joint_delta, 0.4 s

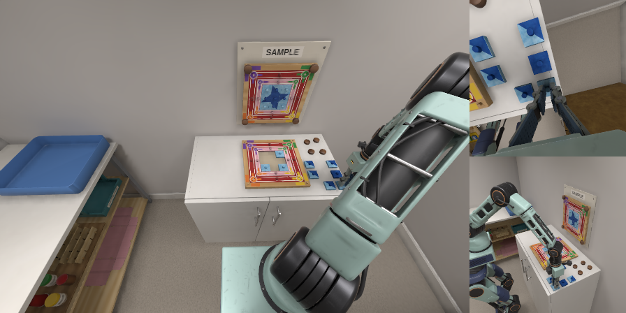R joints 47 47 1 96 -1 38 -45, 390 -377 831, -1 1 -100, 0 -100 -1, 12. Torso joints 378. Base. Camera -4 133 1509, 63 -1 -77, -2 -100 0

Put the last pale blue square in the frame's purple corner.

R500484500503500512500488
